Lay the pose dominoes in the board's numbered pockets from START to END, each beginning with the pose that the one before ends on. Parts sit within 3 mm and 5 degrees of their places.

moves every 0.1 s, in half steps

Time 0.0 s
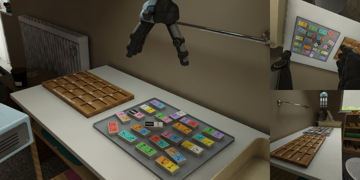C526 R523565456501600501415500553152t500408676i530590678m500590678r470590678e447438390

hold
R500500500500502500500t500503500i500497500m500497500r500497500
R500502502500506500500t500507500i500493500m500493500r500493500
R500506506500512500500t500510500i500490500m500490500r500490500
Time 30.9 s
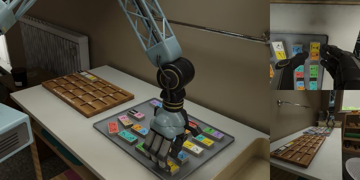C526 R530636415499600498424498435040t500467676i530531679m500530678r470531678e466476449

hold
hold
R502510500
R500520500
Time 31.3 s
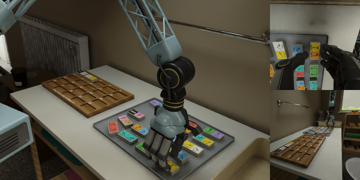C526 R530636415499600498424498435040t500467676i530531679m500530678r470531678e466477449

R500524500
R500522500
R500516500
R500508500
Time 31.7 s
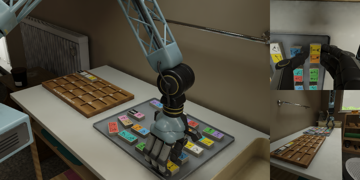C526 R530641415499600498424498435040t500467676i530531679m500530678r470531678e469480450

R500502500
hold
hold
Rt500504500i500495500m500497500r500496500
Rt500505500i500494500m500495500r500494500
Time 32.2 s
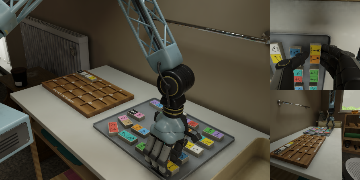C526 R530641415499600498424498435037t500468676i530529679m500529678r470529678e469480450

Rt500505500
Rt500502499i500498499m500499500r500498499
Rt500509497i500496498m500497499r500496498
Rt500515494i500492497m500494498r500493497
R500490500t500517494i500491497m500492497r500492497
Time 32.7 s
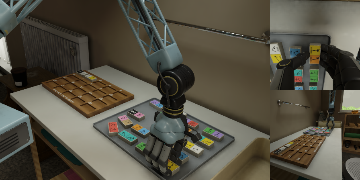C526 R530641415499600498424498435031t500472675i530526678m500526678r470526678e469480450

R500472500t500518494i500491497r500491497
R498460504500498500500i500490497m500492497
R494458510500494500500m500492498r500491498
R484464533498480502500
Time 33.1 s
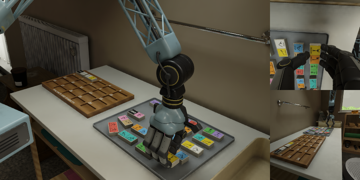C526 R530634416499600498426498433031t500472675i530526678m500526677r470526677e465475449

R471470561498462502500
R458478590498446502500
R449486608498436504500
R444492617498430504500
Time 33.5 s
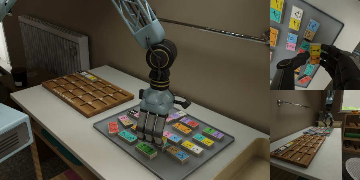C526 R522629433498600496455496411031t500472675i530526678m500526677r470527678e452470453

R442498619498428504500
R442500617498428504500
R442500619498430504500
R442500621498430502500
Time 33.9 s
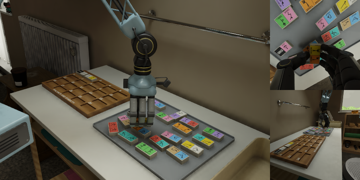C526 R508628462499600492513492401031t500472675i530526678m500526677r470527678e439468459

R442500619498428502500
R444500617498428502500e445508527
R444500617498430500500
R442500619498430500500
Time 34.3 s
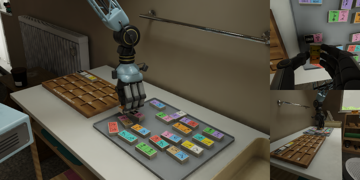C526 R496628488504599490562490422031t500472675i530526678m500526677r470527678e427470465

R442500619498428500500
R444502617498428498500
R442500617498428498500
R440500617500430498500
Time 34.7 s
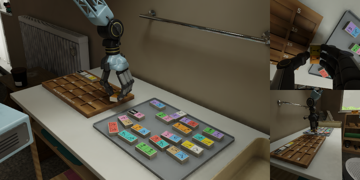C526 R483628514510599491593487466031t500472675i530526678m500526677r470527678e418473470

R442500617500430498500
R444502617500428498500
R442504619500428498500
R442506617500430496500
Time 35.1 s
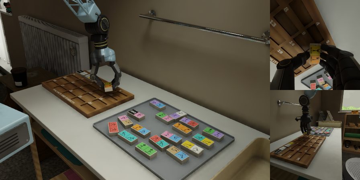C526 R472629537515599496598486512031t500472675i530526678m500526677r470527678e413478475

R444508615502430496500
R449510608502434498500
R457510592502444498500
R469508567502458498500
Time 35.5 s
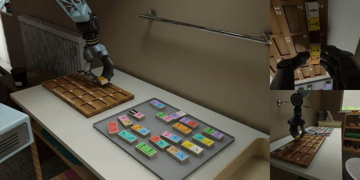C526 R460631562518598504578483560031t500472675i530526678m500526677r470527678e411486480

R480506541504474498500
R491504520502486500500
R498502508
hold
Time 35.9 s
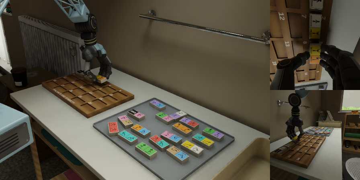C526 R458632566518598506572483567031t500472675i530526678m500526677r470527678e412488481

R500500500502500500500
hold
hold
hold
R500504500
